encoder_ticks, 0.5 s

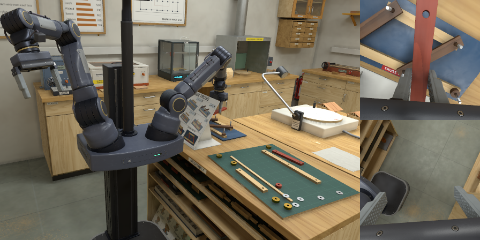R joints 25 -25 -7 95 2 89 -66, 254 -389 441, 35 20 -91, 50 -86 0, 110. L joints 87 32 -45 81 39 63 -28, -139 650 133, 1 1 -100, 93 37 1, 25. Torso joints 589. Base. Camera 1236 -487 675, -80 50 -33, 51 86 4
2336,1762,1965,3127,2070,3059,1296,110,3041,2407,1531,2973,2490,2760,1730,25,589,0,0,2048

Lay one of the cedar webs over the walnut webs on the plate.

2336,1761,1965,3127,2069,3058,1296,110,3118,2476,1513,2924,2563,2785,1780,13,589,0,0,2048
